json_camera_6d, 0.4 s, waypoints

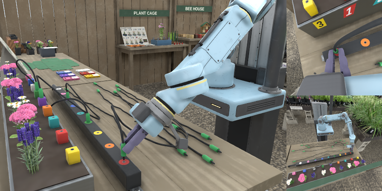R -34 112 551, -68 74 -3, -34 -27 90, 10. Base. Camera 352, 0 -95 -30
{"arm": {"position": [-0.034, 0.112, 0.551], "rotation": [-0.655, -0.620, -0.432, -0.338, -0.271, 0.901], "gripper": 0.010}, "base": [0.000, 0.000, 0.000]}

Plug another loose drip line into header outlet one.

{"arm": {"position": [-0.033, 0.133, 0.558], "rotation": [-0.662, -0.608, -0.438, -0.339, -0.279, 0.899], "gripper": 0.000}, "base": [0.000, 0.000, 0.000]}
